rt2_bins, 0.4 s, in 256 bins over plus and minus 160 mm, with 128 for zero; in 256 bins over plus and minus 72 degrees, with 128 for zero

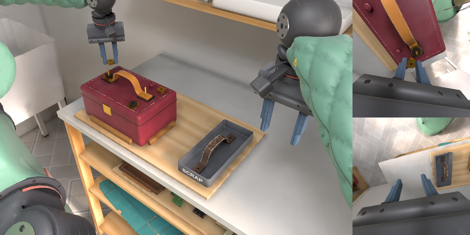R 503 -381 312, 0 0 -100, -16 99 0, 50. L 514 264 198, 0 0 -100, -84 54 0, 25. Camera 61 -595 708, 51 59 -63, 75 -66 -1

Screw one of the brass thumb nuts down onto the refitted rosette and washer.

0 128 128 128 128 128 128 138 114 119 128 128 128 172 255
